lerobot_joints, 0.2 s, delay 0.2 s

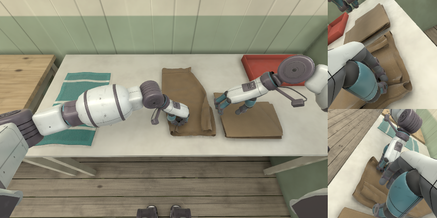R joints 44 75 -47 122 99 -59 -51, 460 -278 167, 0 -1 -100, 9 100 -1, 49, tips 21 23 153, 30 93 155, 6 93 154. L joints 58 35 -77 112 58 -55 -11, 477 -65 26, 0 2 -100, -15 99 2, 0, tips 23 -54 149, 30 -72 154, 6 -68 152. Torso joints 543. Base. Head 0 58. Camera 130 0 707, 53 0 -85, 0 -100 0
{"right_j1.pos": 44.0, "right_j2.pos": 74.8, "right_j3.pos": -46.8, "right_j4.pos": 122.3, "right_j5.pos": 98.7, "right_j6.pos": -59.1, "right_j7.pos": -50.7, "right_grip.pos": 41, "right_thumb_x.pos": 21.2, "right_thumb_y.pos": 23.4, "right_thumb_z.pos": 152.9, "right_index_x.pos": 29.9, "right_index_y.pos": 93.0, "right_index_z.pos": 154.7, "right_middle_x.pos": 5.8, "right_middle_y.pos": 92.9, "right_middle_z.pos": 154.2, "left_j1.pos": 58.0, "left_j2.pos": 35.4, "left_j3.pos": -77.0, "left_j4.pos": 112.4, "left_j5.pos": 57.7, "left_j6.pos": -54.8, "left_j7.pos": -10.6, "left_grip.pos": 0, "left_thumb_x.pos": 22.6, "left_thumb_y.pos": -54.0, "left_thumb_z.pos": 149.5, "left_index_x.pos": 30.3, "left_index_y.pos": -71.7, "left_index_z.pos": 153.6, "left_middle_x.pos": 5.9, "left_middle_y.pos": -68.0, "left_middle_z.pos": 151.8, "t1.pos": 543.0, "forward.pos": 0.0, "left.pos": 0.0, "turn_left.pos": 0.0, "pan.pos": -0.1, "tilt.pos": 57.9}

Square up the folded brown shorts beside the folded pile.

{"right_j1.pos": 44.1, "right_j2.pos": 74.8, "right_j3.pos": -46.8, "right_j4.pos": 122.3, "right_j5.pos": 98.7, "right_j6.pos": -59.1, "right_j7.pos": -50.7, "right_grip.pos": 41, "right_thumb_x.pos": 21.4, "right_thumb_y.pos": 23.1, "right_thumb_z.pos": 153.0, "right_index_x.pos": 29.9, "right_index_y.pos": 93.0, "right_index_z.pos": 154.7, "right_middle_x.pos": 5.8, "right_middle_y.pos": 92.9, "right_middle_z.pos": 154.2, "left_j1.pos": 58.0, "left_j2.pos": 35.2, "left_j3.pos": -77.0, "left_j4.pos": 112.2, "left_j5.pos": 57.5, "left_j6.pos": -54.8, "left_j7.pos": -10.6, "left_grip.pos": 0, "left_thumb_x.pos": 25.7, "left_thumb_y.pos": -78.3, "left_thumb_z.pos": 138.6, "left_index_x.pos": 28.8, "left_index_y.pos": -49.7, "left_index_z.pos": 144.7, "left_middle_x.pos": 6.9, "left_middle_y.pos": -60.0, "left_middle_z.pos": 149.1, "t1.pos": 542.9, "forward.pos": -0.2, "left.pos": 0.0, "turn_left.pos": 0.0, "pan.pos": -0.1, "tilt.pos": 57.8}
